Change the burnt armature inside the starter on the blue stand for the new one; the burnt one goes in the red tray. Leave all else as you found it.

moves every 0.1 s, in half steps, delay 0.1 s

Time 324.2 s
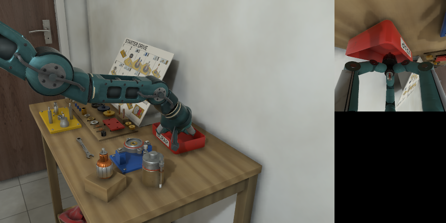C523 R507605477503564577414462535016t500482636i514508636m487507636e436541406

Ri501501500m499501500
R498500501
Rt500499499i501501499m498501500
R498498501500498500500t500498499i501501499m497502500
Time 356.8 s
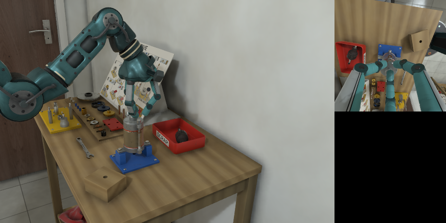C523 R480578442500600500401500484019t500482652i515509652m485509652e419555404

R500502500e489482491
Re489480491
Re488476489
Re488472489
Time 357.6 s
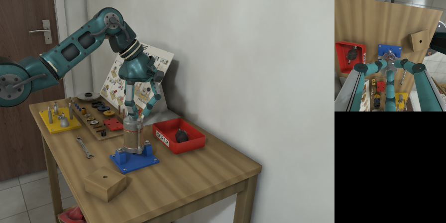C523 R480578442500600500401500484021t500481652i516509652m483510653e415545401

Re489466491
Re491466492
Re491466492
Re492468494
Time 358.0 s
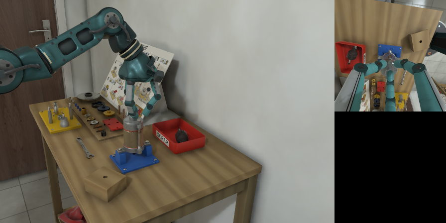C523 R480578442500600500401500484021t500481652i516509652m483510653e412535399

R500498500e493472495
Re496478495
Re497482497
hold
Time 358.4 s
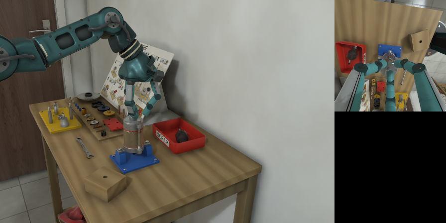C523 R480578442500600500401500484021t500481652i516509652m483510653e412530398

hold
hold
hold
R498498501502488499500
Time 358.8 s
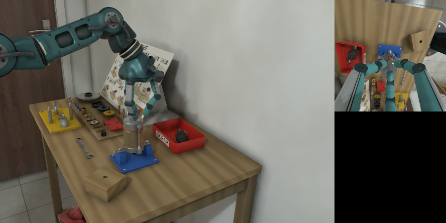C523 R480578442500600500401500484021t500481652i516509652m483510653e411530398

R498500501503476497500
R499502498503470495500
R500502497503472495500
R500500500503476495500
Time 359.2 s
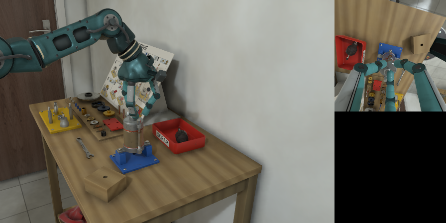C523 R479578442502600501404502471021t500481652i516509652m483510653e410531396

R500500500503482497500
R500502500502490499500
hold
R500500500
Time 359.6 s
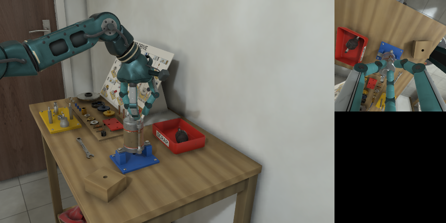C523 R480578442504600504409505458021t500481652i516509652m483510653e409532394

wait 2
R500508500
R501518502
R500516500498498501500
hold
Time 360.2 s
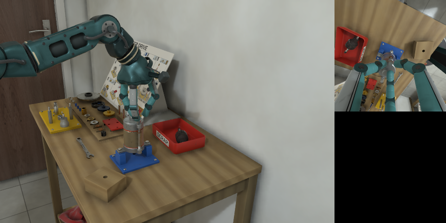C523 R480580442504600503409505458021t500481652i516509652m483510653e409532394

R502498499500500500500
hold
R500500500
hold
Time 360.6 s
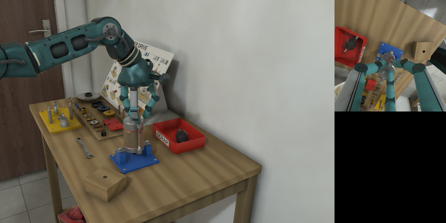C523 R480581442504600503409505458021t500481652i516509652m483510653e409532394

hold
hold
hold
R501500502
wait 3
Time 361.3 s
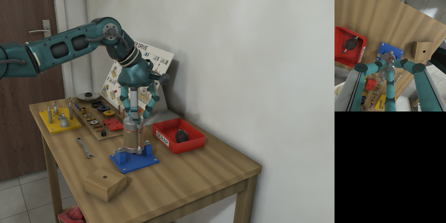C523 R480581443504600503409505458021t500481652i516509652m483510653e409532394

R500510500t500505500i497498501m505497500
R499518498
R499516498t500505500i496498500m505497500
R500506500500508500500t500505500i495497500m505497500
R500500500501542502500t500501500i497498499m503498499
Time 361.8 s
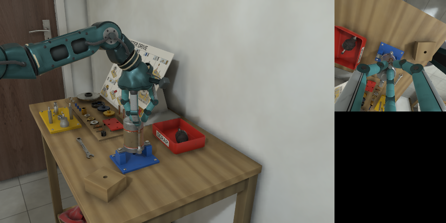C523 R480584443504600503409505458013t500486652i514508653m488507653e409532394

R498500501503578503500t500505498i493496497m507496496
R498500501504596502500t500508495i490494494m511494493
R501500502504600502500t500510495i490494494m511494493
R501500502504602502500t500510495i490494494m511493494
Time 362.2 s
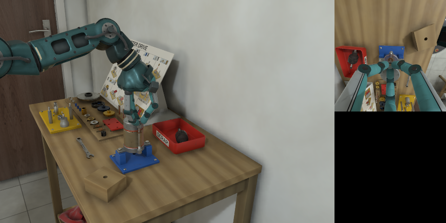C523 R480584442504600503400504503007t500487652i510506652m491505652e410531398

R501498502503602503500t500510495i490494494m511493493
R501498502503600503500
R500498500504600502500i490494494m511493493
R500498500505602503500
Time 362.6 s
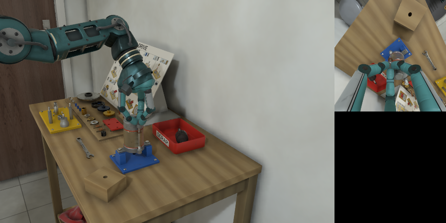C523 R480584443504600503428501569005t500488652i509505651m491505652e417524408

R500498500505600503500
R500498500504600505500
R498496501503594503500t500507496i493495495m508494495e559426529
R500490500503560500500t500503499i498498499m503498499
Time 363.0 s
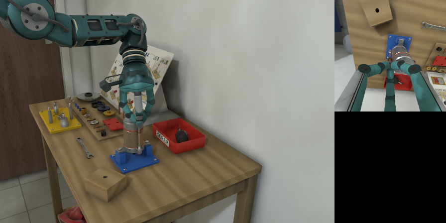C523 R480584443504600503501497600005t500488652i509505651m491505652e431508417

R498484501505514496500t500499500i501500500m499500500
R498486501500454494500t500499500i501501500
R497492500498406494500t500499500i502501500m498501500
R496500498492384496500t500498500
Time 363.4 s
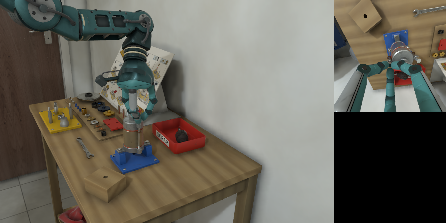C523 R480582443507600505506495600007t500487652i510506651m491505652e428511415

R499502498490380498500i502501500m497502500
R502502499490378498500
R503502497493378498500t500499500i502501500m497502500
R500500497495380497500i502501501m498501501
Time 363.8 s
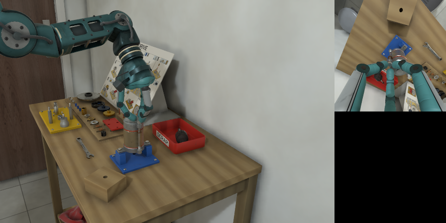C523 R480582443504600504428500569012t500485652i512507652m488507652e417524408

R497500497493380495500
R497500497495384494500
R502500499496392495500t500501500i499500500m501499500
R503506500497426497500t500504500i496498500m504497500
